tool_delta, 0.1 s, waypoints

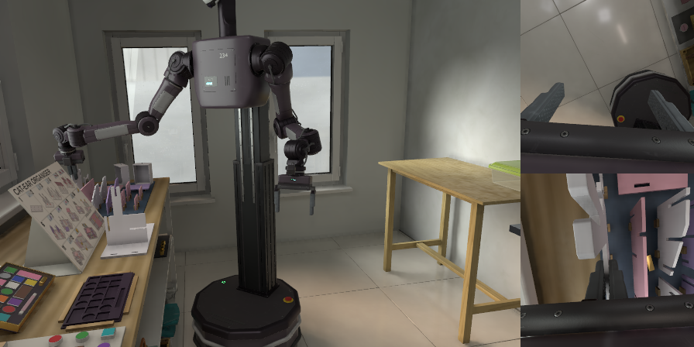R -848 371 1659, -5 97 26, 99 0 17, 4. L 105 418 1245, -5 99 -16, -94 0 34, 110. Base. Camera 1251, -1 22 97, 100 3 0

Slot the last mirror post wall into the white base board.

R509501468500499499496 L500500500500500500500 B501500500
